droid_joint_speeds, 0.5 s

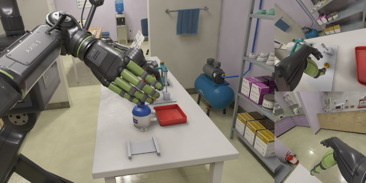R joints 93 79 -61 142 55 -106 141, 419 -346 327, 73 19 -66, 24 -97 0, 96, tips 15 -12 123, 21 106 124, 4 106 125, -13 107 122, -28 104 102. L joints 76 34 -84 101 41 -100 103, 535 171 73, 1 1 -100, -77 -63 -1, 38, tips 15 -20 124, 23 -73 125, 6 -73 125, -10 -40 66, -22 -39 59. Torso joints 434. Base. Camera 355 -784 497, 9 91 -41, 99 -13 -6

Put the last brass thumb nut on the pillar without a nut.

[0.00, 0.00, 0.00, 0.00, 0.00, 0.01, 0.00, 0.00, 0.000, 0.000, 0.000, 0.000, 0.000, 0.000, 0.000, 0.000, 0.000, 0.000, 0.000, 0.000, 0.000, 0.000, 0.000, -0.01, -0.01, 0.00, -0.02, 0.01, 0.00, -0.01, 0.60, 0.000, 0.000, 0.000, 0.000, 0.000, 0.000, 0.000, 0.000, 0.000, 0.000, 0.000, 0.000, 0.000, 0.000, 0.000, 0.000, 0.000, 0.000, 0.000]
